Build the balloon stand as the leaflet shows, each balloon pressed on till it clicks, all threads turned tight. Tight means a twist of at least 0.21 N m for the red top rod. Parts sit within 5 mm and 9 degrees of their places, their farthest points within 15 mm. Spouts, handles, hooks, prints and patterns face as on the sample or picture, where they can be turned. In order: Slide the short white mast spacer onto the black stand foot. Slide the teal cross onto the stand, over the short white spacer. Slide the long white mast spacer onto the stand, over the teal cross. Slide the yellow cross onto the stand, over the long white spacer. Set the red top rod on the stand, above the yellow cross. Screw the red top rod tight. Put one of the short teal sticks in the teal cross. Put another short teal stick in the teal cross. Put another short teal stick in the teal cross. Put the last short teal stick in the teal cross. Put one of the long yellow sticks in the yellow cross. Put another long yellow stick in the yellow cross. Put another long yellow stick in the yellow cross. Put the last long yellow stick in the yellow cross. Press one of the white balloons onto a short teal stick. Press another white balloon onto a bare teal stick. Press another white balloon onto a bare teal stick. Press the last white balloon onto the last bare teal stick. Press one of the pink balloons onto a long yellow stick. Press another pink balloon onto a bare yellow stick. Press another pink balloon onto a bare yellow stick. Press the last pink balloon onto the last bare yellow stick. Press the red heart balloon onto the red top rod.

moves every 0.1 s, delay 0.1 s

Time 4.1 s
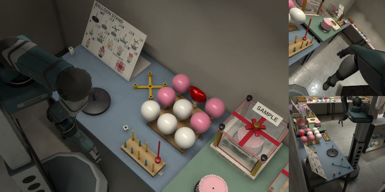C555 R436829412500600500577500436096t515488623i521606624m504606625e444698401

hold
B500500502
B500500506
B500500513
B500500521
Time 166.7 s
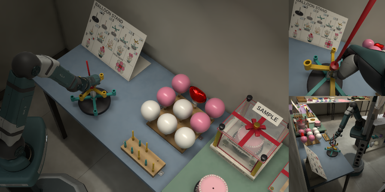C555 R427859522481594529584500554021t515521625i515573625m506543574e390735450

hold
hold
Rt500506500i500489500
hold
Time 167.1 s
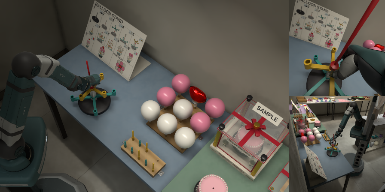C555 R427859522481594528584500555019t515523625i515570626m506543574e390735450

R500500500501500500500t500506500i500494500
Rt500501499i500496499
Rt502520494i503478493m500500499
Rt504537485i507462482m500500497
Rt507548474i511452470
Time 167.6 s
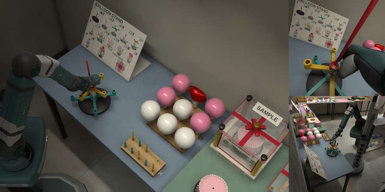C555 R427859522482594529584500555012t514527624i515566626m506543573e390736450

Rt506542479i509457475m500500497
Rt506535485i507463482m500500497
Rt506536484i507461480m500500497
Rt507541480i508457476m500500497
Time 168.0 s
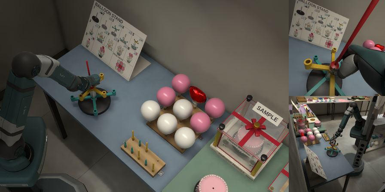C555 R427859522481594529584500555011t514529624i515565626m506544569e390736450

Rt508545475i510454471m500500497
Rt509549471i511451467m500500497
R500500499501501501500t509548471m500500497
R501500499505506503500t509547472
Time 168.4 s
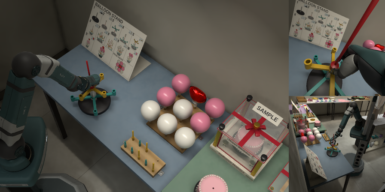C555 R427859522481594529584500555010t513530624i515566625m506544565e390736450

R501500498509511505500i511449466m500501498
R501500498511513506500
R502501497512513506500
R502501497514512506500
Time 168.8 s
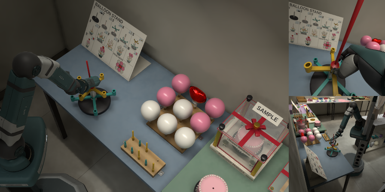C555 R426859522480588544591500542010t513531623i515568625m506545563e391736451

R501501497515511505500
R502502497515511505500
R502502497516510505500t511544474i512447466
R502502497517509504500
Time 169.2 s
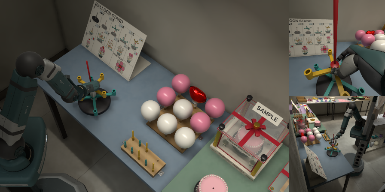C555 R426860522482575564596500527009t513532623i515568625m506545563e393740455

R502502497517508503500
R502502497517507503500
R502503498517507503500
R502502498511504502500
